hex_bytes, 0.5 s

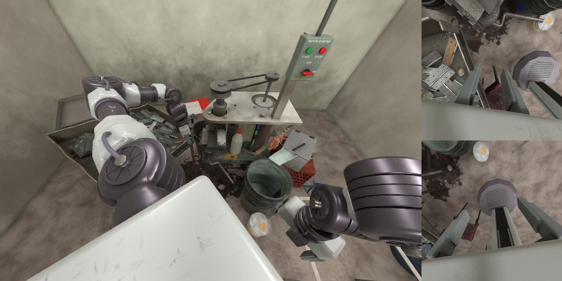R 212 468 64, 0 100 0, 56 0 -83, 104. L -131 611 541, 13 99 3, 40 -2 -92, 39. Camera 947, 0 75 66, 100 0 0

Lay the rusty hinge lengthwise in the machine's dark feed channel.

8007FF8008008007FF0006F82FA92E7DF8FB97F9F7
